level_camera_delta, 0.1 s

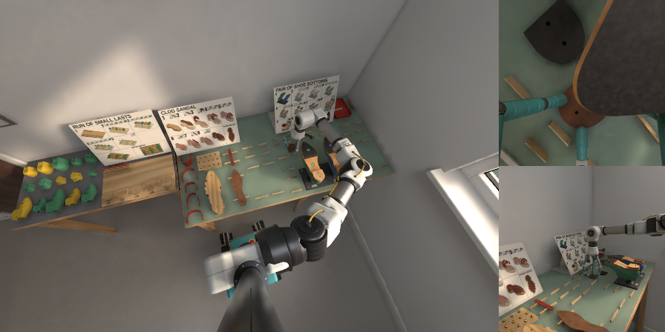R 275 1064 607, 0 100 0, -81 0 -58, 47, tips 0 -29 199, 27 15 199, -26 15 199. Base. Camera 1879, 0 91 40, 100 0 0

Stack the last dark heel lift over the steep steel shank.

R501501500500500500485t500505499i490495498m508496499 B500500500
